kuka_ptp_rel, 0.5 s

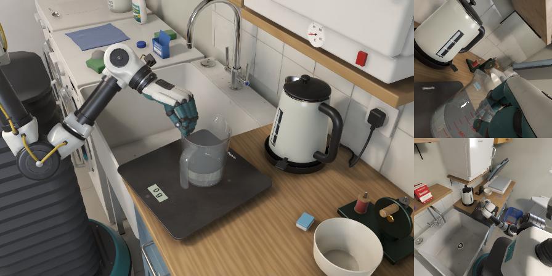R joints 5 19 124 -27 -94 34, 405 -416 1051, 9 -36 -93, 70 -64 32, 0, tips 15 40 123, 20 55 124, 5 51 125, -13 54 122, -28 63 109. Torso joints 422. Camera 92 -1108 1605, 37 70 -61, 88 -47 0

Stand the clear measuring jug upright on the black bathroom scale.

PTP_REL {A1 -0.60, A2 -0.17, A3 -0.61, A4 -0.20, A5 1.00, A6 0.61}
GRIP(13.4)
SET_thumb({thumb_x 2.9, thumb_y -34.7, thumb_z 11.7})
SET_index({index_x 0.1, index_y 24.3, index_z 6.2})
SET_middle({middle_x 0.8, middle_y 21.1, middle_z 5.8})
SET_ring({ring_x -0.7, ring_y 14.1, ring_z 1.7})
SET_little({little_x 0.7, little_y 10.5, little_z 0.2})
